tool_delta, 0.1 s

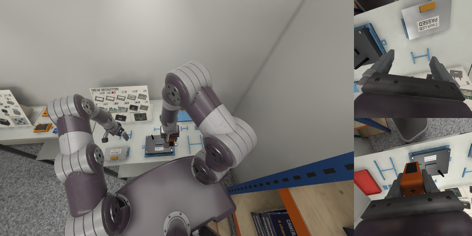R -36 690 304, 0 100 -1, -100 0 -7, 46. L -378 781 367, 0 100 1, -94 0 34, 94. Base. Camera 926, 0 84 55, 100 0 0

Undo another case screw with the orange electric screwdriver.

R501500506501500500490 L500500500 B500500500
